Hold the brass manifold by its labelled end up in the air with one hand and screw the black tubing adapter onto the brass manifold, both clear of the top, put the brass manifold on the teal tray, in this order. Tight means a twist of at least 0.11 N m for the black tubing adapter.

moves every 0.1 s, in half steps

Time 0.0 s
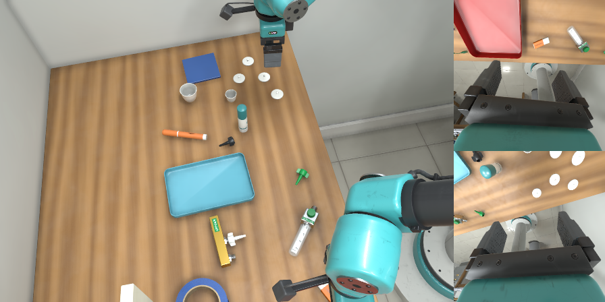C559 R513685431499600500498500600094 L534684291500600500499500600094

L500500500500500500460
L493500505500504500460
L483500515500510500460
L462504531500522500467
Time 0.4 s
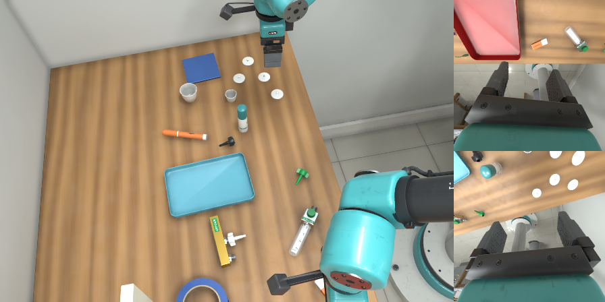C559 R513685431499600500498500600094 L532684293500600500505500600066

L441508548500534500500
L428516560500542500500
L418522570499548502500
L415530570499550502500
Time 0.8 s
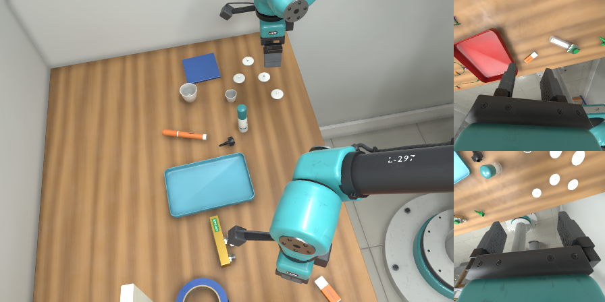C559 R513685431499600500498500600094 L515688306500600500537500593046

L415538570499552502500
L419544566499552502500
L419550566500552500500
L419558566500550500500
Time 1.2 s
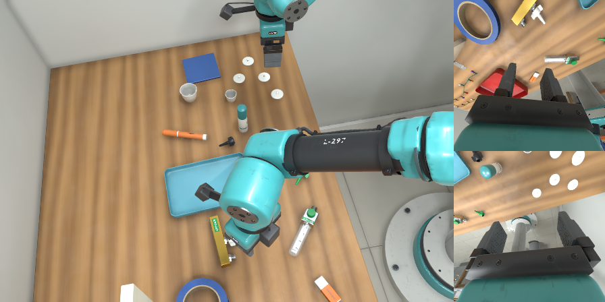C559 R513685431499600500498500600094 L497698321500600499570500571046

L423562564500550500500
L428568560500548500500
L433578554500544500500
L442582546502540501500
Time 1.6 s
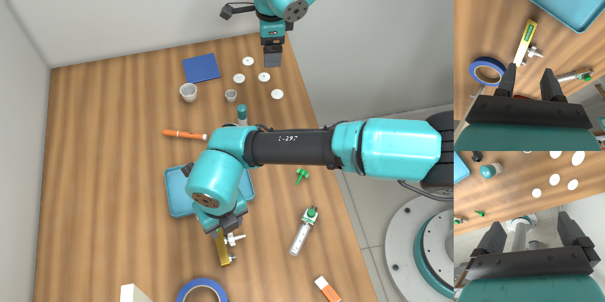C559 R513685431499600500498500600094 L482714334501600500590499543046

L454580538502534501500
L466566526500526503500
L478546518499518502500
L488522508500508500500
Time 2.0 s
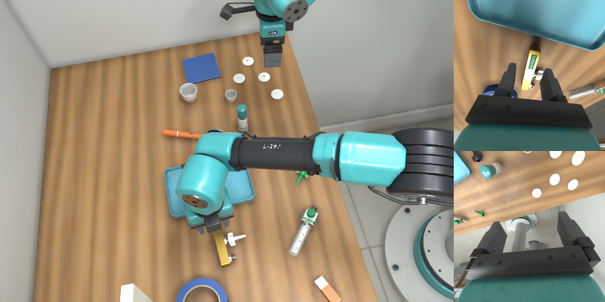C559 R513685431499600500498500600094 L476726339500600500597500526046

L495512503
L498502499
hold
hold
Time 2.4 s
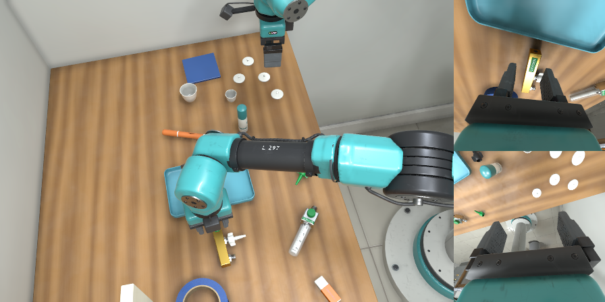C559 R513685431499600500498500600094 L476727339500600500597500526046

L502512504500502500500
L505524509
L504538511500502500500
L504544508
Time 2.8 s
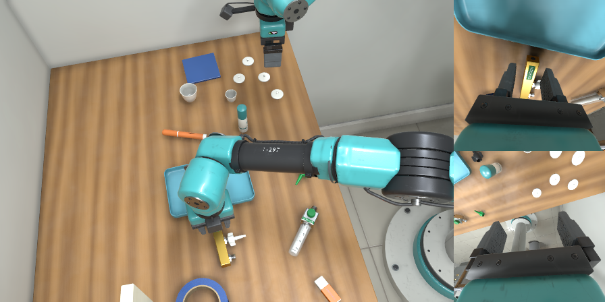C559 R513685431499600500498500600094 L476733341500600500597500524046

L503538505
L502522501
hold
hold
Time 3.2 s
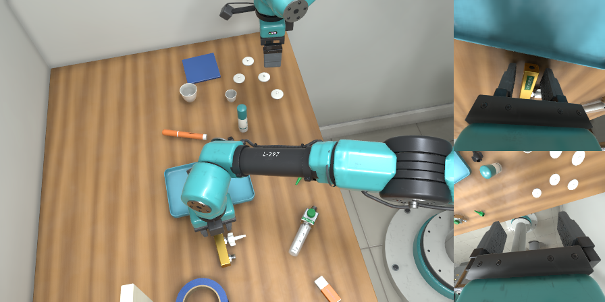C559 R513685431499600500498500600094 L477737341500600500597500524046

hold
L500500500500502500460
L500500500500502500460
L500500500500500500460
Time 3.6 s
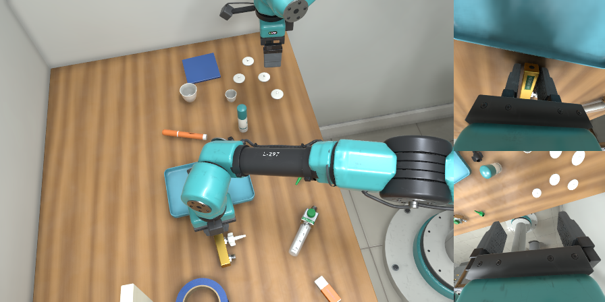C559 R513685431499600500498500600094 L477737341500600500597500524027

hold
hold
hold
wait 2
R489500488500498500460 L503488500
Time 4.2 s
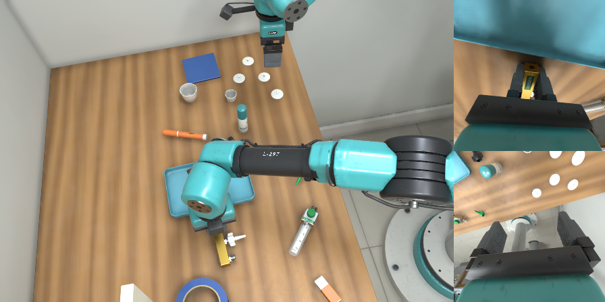C559 R513685431499600500498500600094 L477737341500600500597500524022

R474502472500496500460 L507470501
R450506447500492500460 L517436501
R431510426500488500463 L532406505501500496500
R421518413500486500500 L555390508514498476500
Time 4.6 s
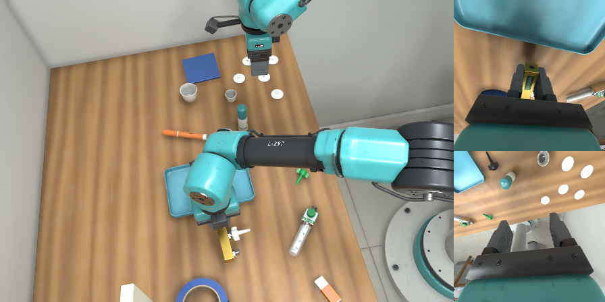C559 R503686421500600500492500600064 L481725342501600501597499524022

R416528410500484500500 L574392513531492455500
R423546417500482500500 L580406515551480443500
R431562426500480500500 L578414521566468440500
R449590446500484500500 L572426522575456445500
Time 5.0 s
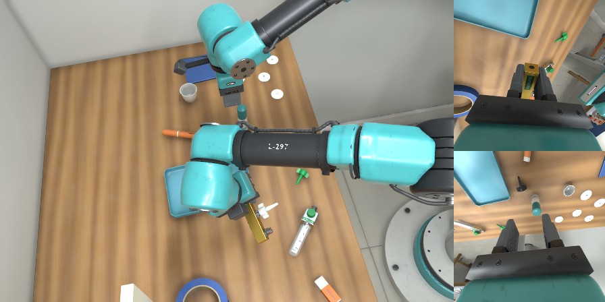C559 R486695403500600500479500598045 L497705346533587538584455530022

R469612465499490502500 L565436521577448449500
R483618483 L556444517575440455500
R491610492500498500500 L550450514573432461500
R497584497500498500500 L542456511563428466500
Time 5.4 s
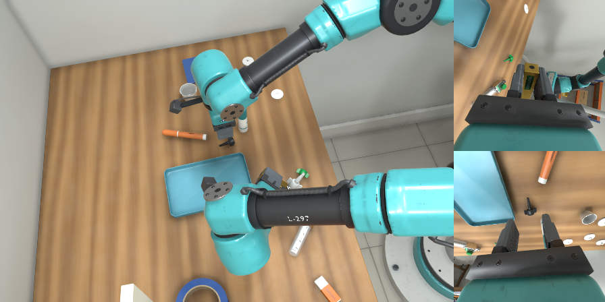C559 R481720397501600500474500597045 L510693351524539589550416523022

R498552499 L536466506555428470500
R500526500 L532472502546428475500
R500510500 L527480499536430478500
L525484497532434479500
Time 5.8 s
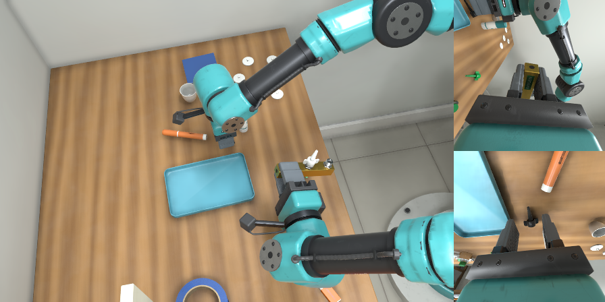C559 R481727397501600500473500596045 L517687352475506597523403511022

L524490496526434480500
L522494495521436481500
L522496495517440483500
L518498494511454486500
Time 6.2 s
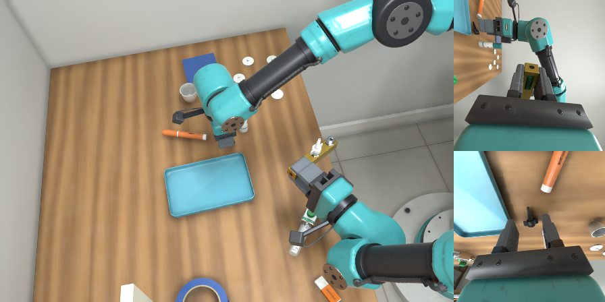C559 R481727397500600500473500596045 L522685351433498574505400502022

L514500496506466489500
L505500497502484494500
hold
L498500499503500500500
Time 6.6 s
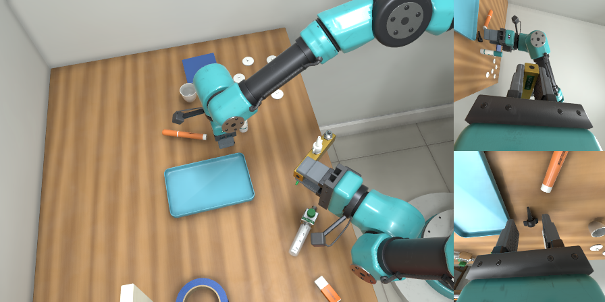C559 R481727397500600500473500596045 L524685351423501563500400501022

L500500500
hold
R500502500
R503512500
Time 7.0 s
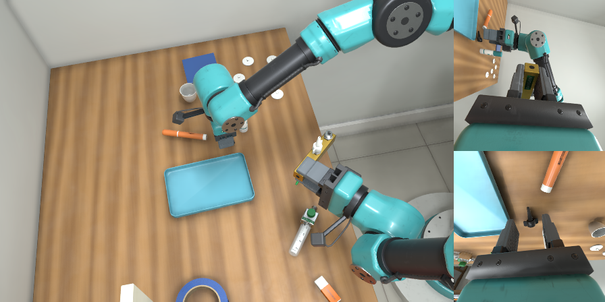C559 R481727397500600500473500596045 L524685351423500563500400500022

R503524500
R502534501
R502538501
R502530501
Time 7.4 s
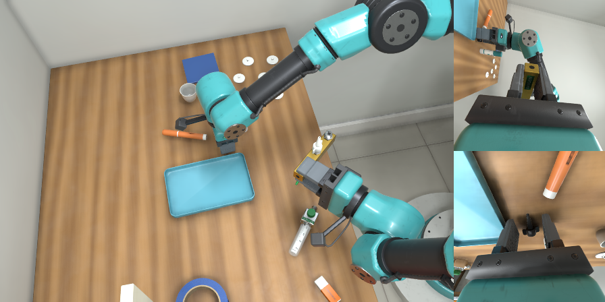C559 R482735397501600500473500596045 L524685351423500563500400500022

R500518500
hold
hold
hold
R500500500500500500460
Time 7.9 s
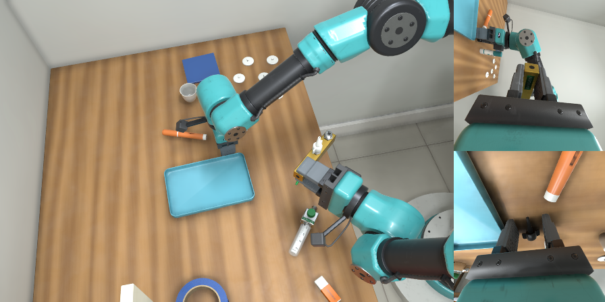C559 R481736397500600500473500596045 L524685351423500563500400500022

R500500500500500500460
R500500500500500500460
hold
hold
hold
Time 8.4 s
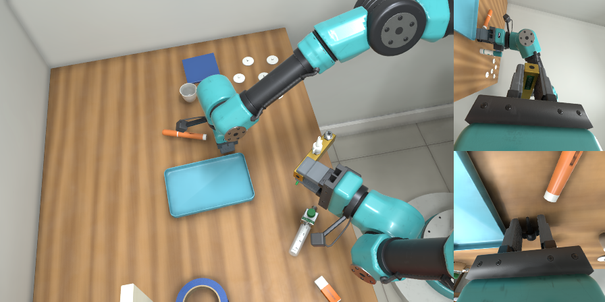C559 R481736397500600500473500596030 L524685351423500563500400500022

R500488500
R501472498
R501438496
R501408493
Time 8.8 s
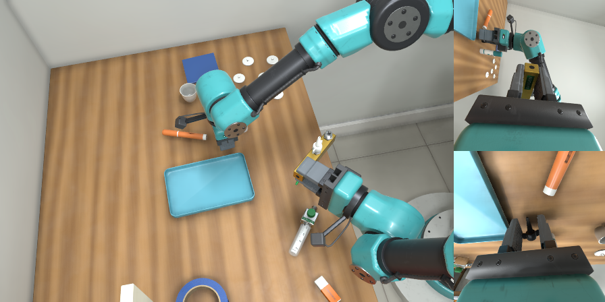C559 R482729397500600500473500596031 L524685351423500563500400500022

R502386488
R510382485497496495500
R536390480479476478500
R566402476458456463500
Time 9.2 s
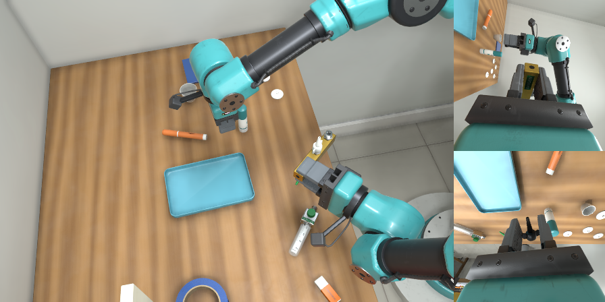C559 R485705394507600494467508594031 L524685351423500563500400500022

R581416476440442462500
R587428478427438470500
R587436478415440478500
R583442480408448490500
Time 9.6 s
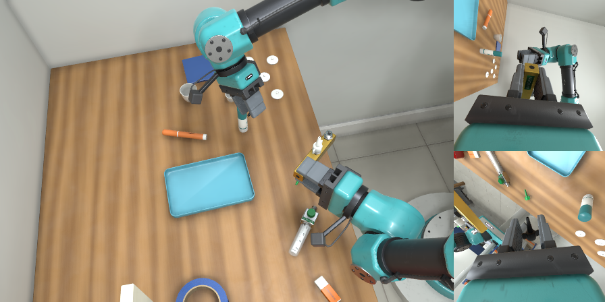C559 R504688389539582458439557555030 L524685351423500563500400500022

R580446480402456504500
R578446480400466512500
R575450481400478522500
R572452481401492531500
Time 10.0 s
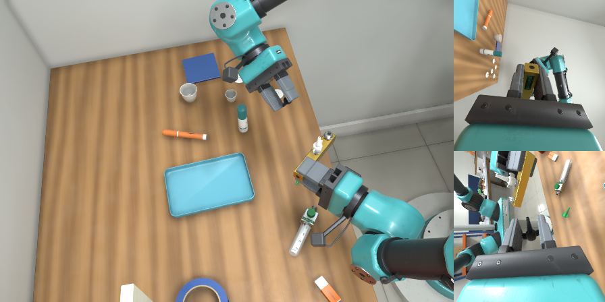C559 R521677384550541424426566487030 L524685351423500563500400500022

R568454480405504539500
R566456476405514544500
R558462470414528546500
R550468463424536547500
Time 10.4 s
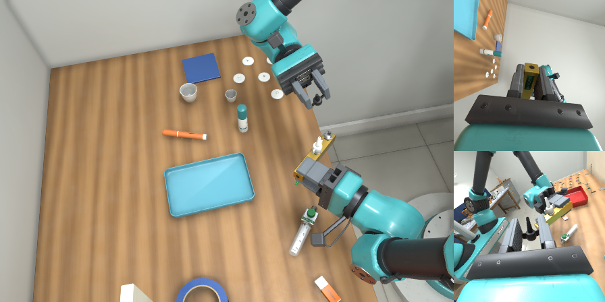C559 R535667378536495407409521463030 L524685351423500563500400500022

R530492450451528532500
R508520439482512513500
R498526452
R497518475
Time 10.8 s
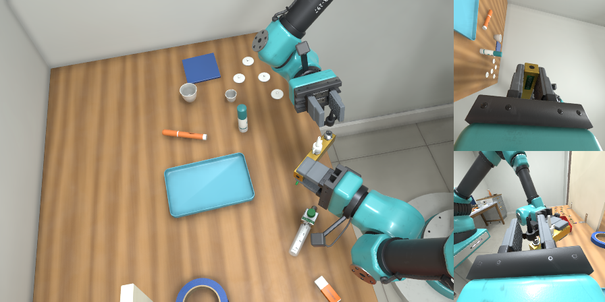C559 R539669367527478406404500472030 L524685351423500563500400500022

hold
R500502497
L500498500
hold
hold
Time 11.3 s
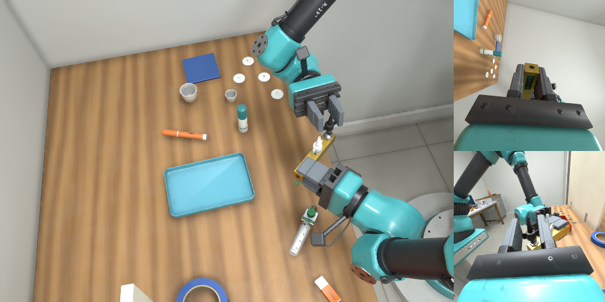C559 R539670366527478406404500473030 L524685351423500563500400500022

R501502493
R502504488499500502500
R502506491
R501508496
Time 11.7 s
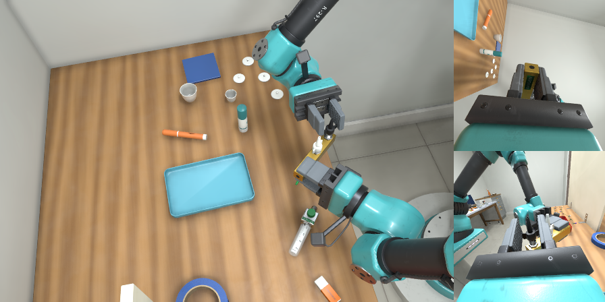C559 R539671364527478406404499473030 L524685351423500563500400500022

R500508500
R500508500
R500506500
R500504500500502500500
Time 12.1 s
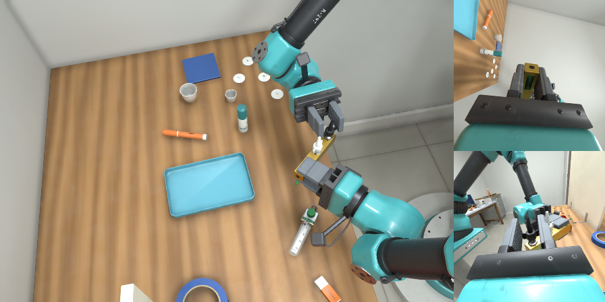C559 R539672364527478406404499473030 L524685351423500563500400501022

R500504500500516500500
R498504499500534500500
R498502499501542498500
R499502502501544498500
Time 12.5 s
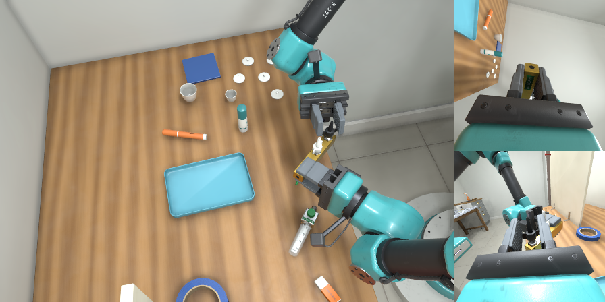C559 R539672364503477403400499497030 L524685351423500564500400501022

R499502502501544498500
R499502502501544498500
R499502502501544498500
R499504502501542498500
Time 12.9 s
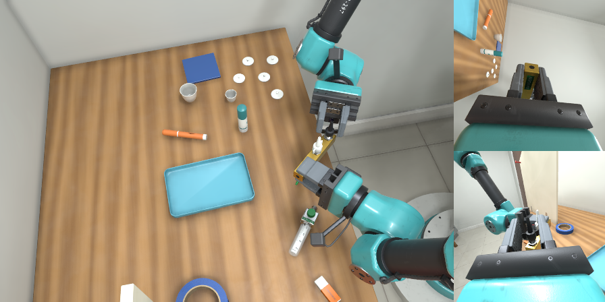C559 R539672364471477407405499530030 L524685351423500564500400501022

R499504502501526498500
R499504502501510498500
R500502500
hold
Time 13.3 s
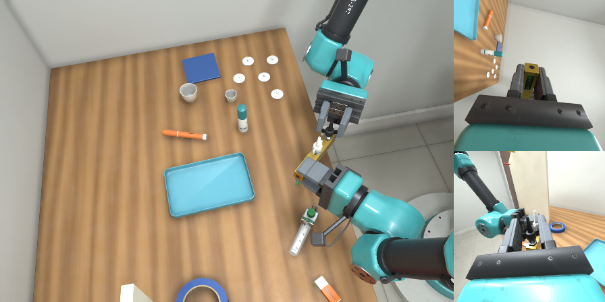C559 R538672364463477410407499538030 L524685351423500563500400501022

R500502500501500498510
R500502500501500498509
R500502500
hold
hold
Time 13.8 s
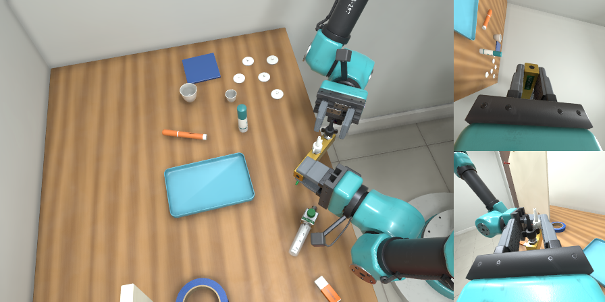C559 R539673364463478410407500538039 L524685351423500563500400500022

R502494504
R504484508499498502500
R507468508504484511500
R510454503511466524500
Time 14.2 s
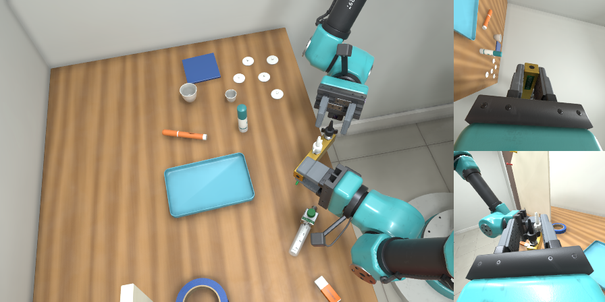C559 R539669365468478408406496533039 L524685351423500563500400500022

R513458497521446540500
R513474493531434553500
R512486492542428559500
R511494493549430560500
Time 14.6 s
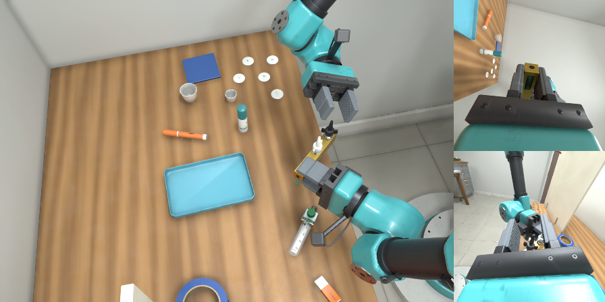C559 R542662365519498402410459484039 L524685351423500563500400500022

R508500496556434558500
R504504498560438556500
R503508500565438557500
R500514500563442556500
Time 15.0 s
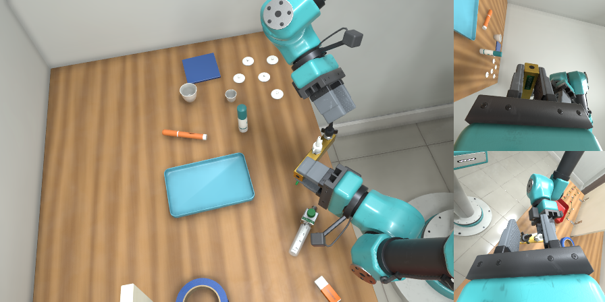C559 R543663365550552430453449428039 L524685351423500563500400500022

R497514500559440560500
R492514501551438567500
R489512501542436569500
R487512500533432570500
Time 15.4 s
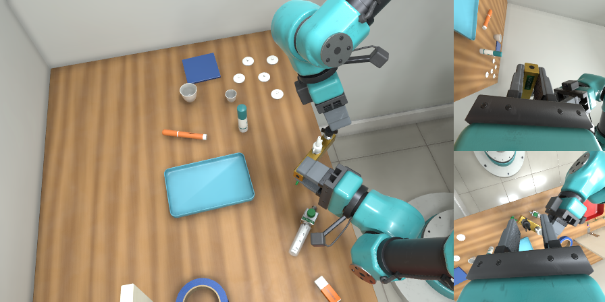C559 R541666366534592479513473405039 L524685351423500563500400500022

R488514498524432563500
R491518495516438554500
R494526495509460533500
R500532497503484513500
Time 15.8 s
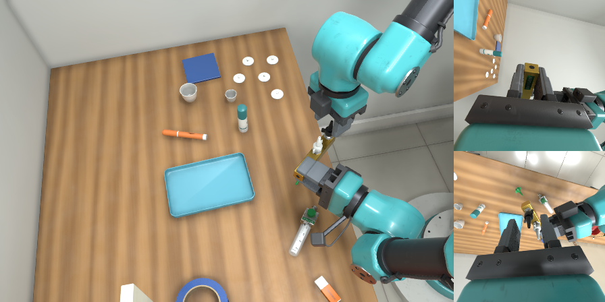C559 R538669365501600499557498418039 L524685351423500563500400500022

R501524498
R502508501
hold
hold
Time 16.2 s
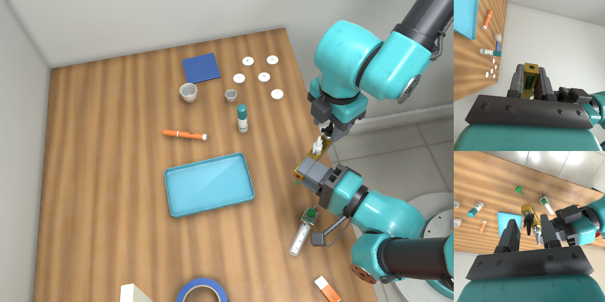C559 R539673365500600499558499419039 L524685351423500563500400500022

R500502500502498501461
R500502503
R500502503502498501500
hold
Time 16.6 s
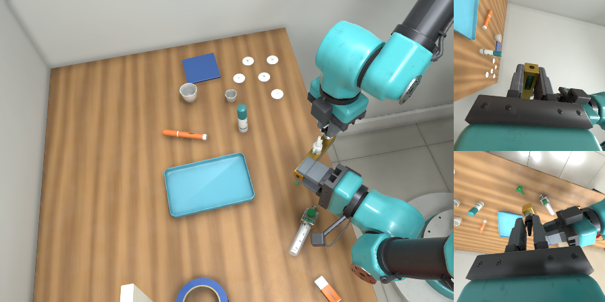C559 R539673365499600500559501420011 L524685351423500563500400500022

hold
R500500500500508500500
R500500500500546500500
R500500500500584500500
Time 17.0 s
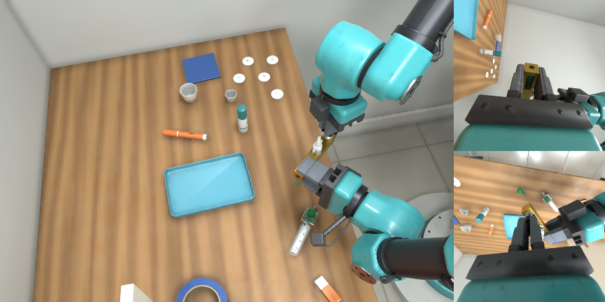C559 R539673365499600500539500408008 L524685351423500563500400500022

R500500500500602500500
R500500500500606500500
R500500500500608500500
R500500500500608500500
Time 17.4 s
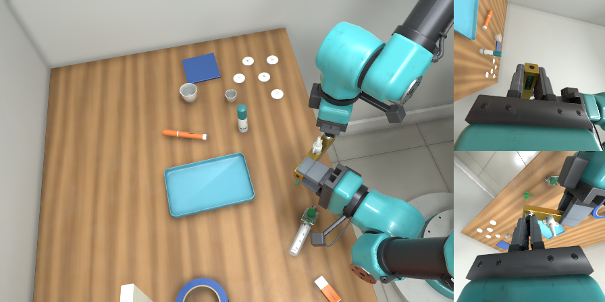C559 R539673365499600500461499408008 L524685351423500563500400500022

R500500500500606500500
R500500500500604500500
R502500501500604500500
R502500501498604499500
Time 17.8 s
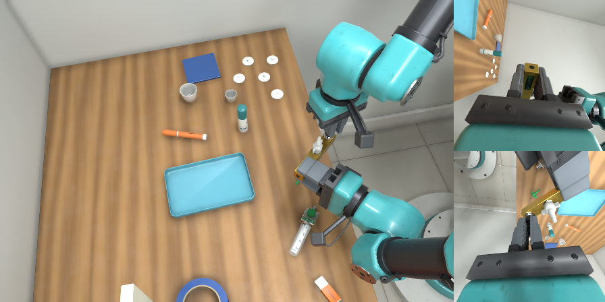C559 R539673365498600500407498463008 L524685351423500563500400500022

R500500503498608499500
R499500502500608500500
R500500500500608500500
R502500501500604500500
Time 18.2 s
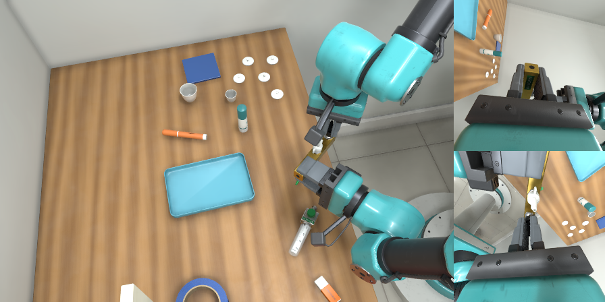C559 R538673365498600500410498543008 L524685351423500563500400500022

R502500501498604499500
R502500501498606499500
R502500501501606498500
R502500501500606500500
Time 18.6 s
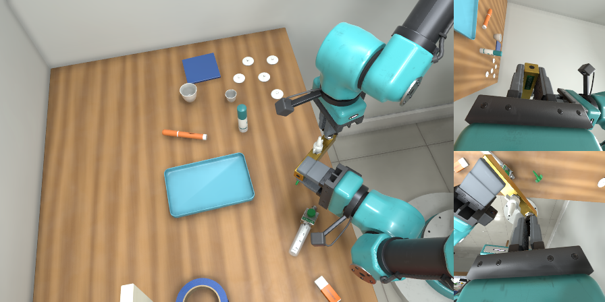C559 R539673365498600500468499595008 L524685351423500564500400500022

R500500500498606499500
R500500500498606499500
R502500501500606500500
R502500501500606500500
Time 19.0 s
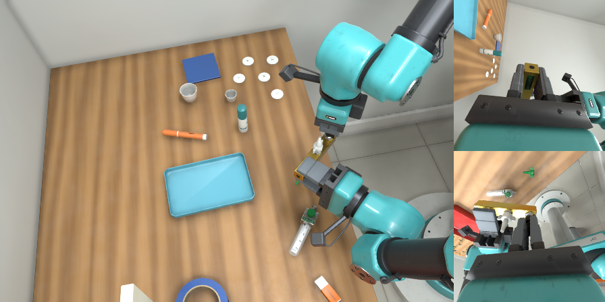C559 R539673365498600500546501589008 L524685351423500564500400500022

R502500501498606499500
R500500500500606500500
R500500500500604500500
R500500500500606500500
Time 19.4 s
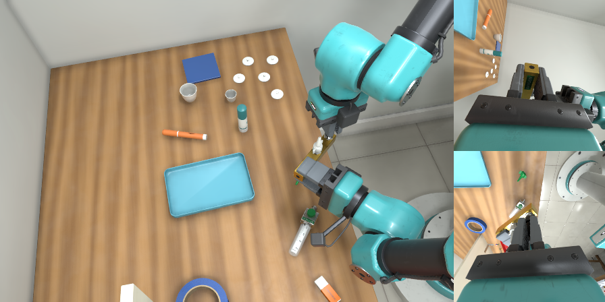C559 R538673365499600500596501528008 L524685351423500564500400500022

R502500501500606500500
R501500498500606500500
R500500500500606500500
R500500500500578500500
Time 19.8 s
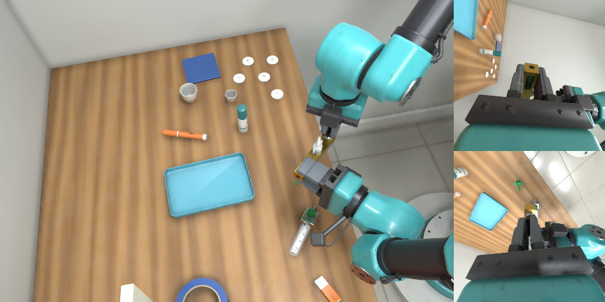C559 R539673365499600500588501453008 L524685351423500563500400500022

R500500500500536500500
hold
hold
R500500500500500500510
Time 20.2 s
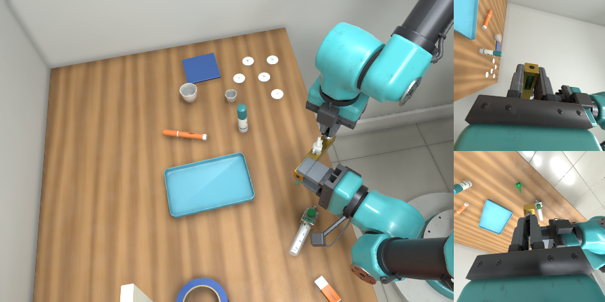C559 R539673365499600500584501446008 L524685351423500563500400500022

R500500500500500500508
hold
hold
R500500500500490500500
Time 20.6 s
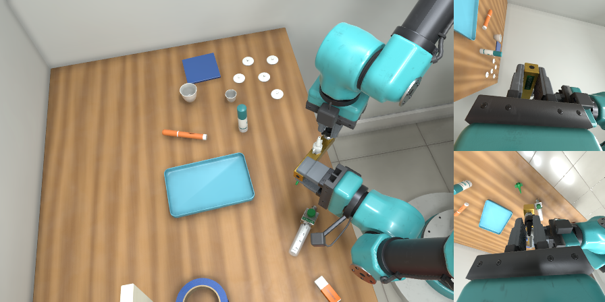C559 R539673365499600500585501447016 L524685351423500563500400500022

R500500500500450500500
R500500500500412500500
R500500500500396500500
R500500500500396500500
